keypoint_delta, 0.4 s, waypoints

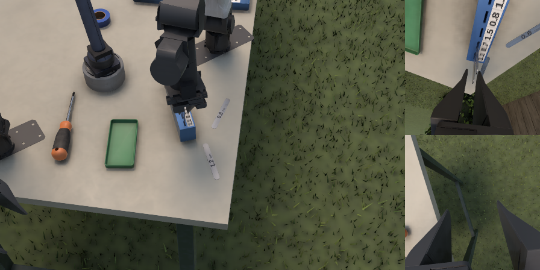R -342 855 436, 49 87 -10, -27 4 -96, 75. L -42 871 734, 6 96 -26, 97 0 25, 16. Camera 970, 0 80 60, 100 0 0

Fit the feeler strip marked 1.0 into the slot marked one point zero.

L500499502500499500500499499
